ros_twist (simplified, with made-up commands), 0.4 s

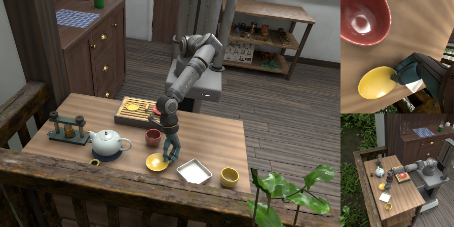R 622 -12 19, 69 -19 -70, -40 70 -59, 0, tips 12 32 104, 17 44 105, 3 45 105. Base. Camera 1304 36 768, -79 -7 -61, -15 98 9

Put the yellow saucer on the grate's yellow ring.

twist: {linear: {x: -0.011, y: -0.007, z: 0.122}, angular: {x: 0.00, y: 0.00, z: 0.00}}
gripper: {position: 0.000}
thumb: {thumb_x: 0.000, thumb_y: -0.009, thumb_z: 0.004}
index: {index_x: 0.000, index_y: 0.000, index_z: 0.001}
middle: {middle_x: 0.000, middle_y: -0.001, middle_z: -0.001}
cmd_vel: {linear: {x: 0.000, y: 0.000}, angular: {z: 0.000}}
